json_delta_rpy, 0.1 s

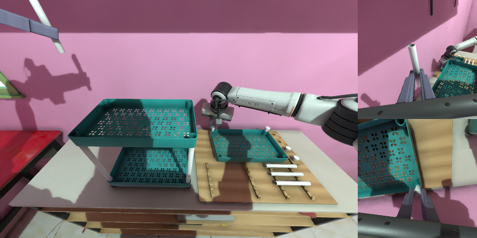R 629 -187 74, 32 -13 -94, 36 93 -1, 20. L 522 317 496, 57 -71 -42, -78 -63 0, 13. Base. Head 0 40. Camera 155 0 518, 77 0 -64, 0 -100 0

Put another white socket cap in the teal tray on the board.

{"right": {"position": {"x": 0.1, "y": -0.2, "z": -1.2}, "grip": 0.00}, "left": {"grip": 0.00}}
